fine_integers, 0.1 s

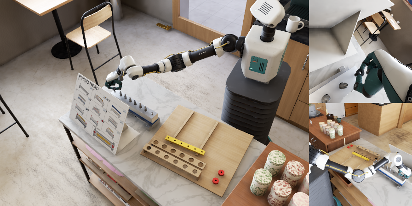R 463 -731 921, 2 1 -100, 35 -94 0, 8, tips 18 30 107, 18 61 108, 7 45 65, -10 43 58, -21 41 52. Base. Camera 1431 195 2160, -57 -38 -73, -50 86 -6
46333,-73117,92066,-30866,-5500,-308,809,1778,3002,10652,1787,6134,10809,669,4487,6521,-973,4253,5781,-2118,4144,5240,0,0,0

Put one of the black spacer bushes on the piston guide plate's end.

46310,-73153,91245,-30890,-5461,-340,374,1769,3185,10490,1839,5698,10621,670,4437,6555,-980,4210,5820,-2085,4151,5231,-6,-21,0
